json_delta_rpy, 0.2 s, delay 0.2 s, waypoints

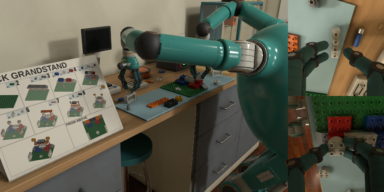R 404 -28 78, 0 0 -100, 100 2 0, 22, tips 0 -21 145, 12 19 146, -12 18 146. L 528 350 80, 1 0 -100, 98 19 1, 25, tips 0 22 146, 12 -21 147, -12 -21 147. Base. Camera -319 1129 494, 65 -67 -37, -72 -70 0

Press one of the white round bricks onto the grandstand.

{"right": {"position": {"x": 0.0, "y": 0.0, "z": -12.0}, "grip": 0.06, "thumb": {"thumb_x": 0.0, "thumb_y": 24.4, "thumb_z": -10.9}, "index": {"index_x": 0.0, "index_y": -18.3, "index_z": -6.9}, "middle": {"middle_x": 0.0, "middle_y": -19.2, "middle_z": -7.7}}, "left": {"position": {"x": 0.0, "y": 0.4, "z": 0.5}, "thumb": {"thumb_x": 0.0, "thumb_y": 0.3, "thumb_z": -0.8}, "index": {"index_x": 0.0, "index_y": -0.7, "index_z": -0.7}, "middle": {"middle_x": 0.0, "middle_y": 0.3, "middle_z": -0.7}}, "base": {"forward": 0.6, "left": 0.0, "turn_left": 0.0}}
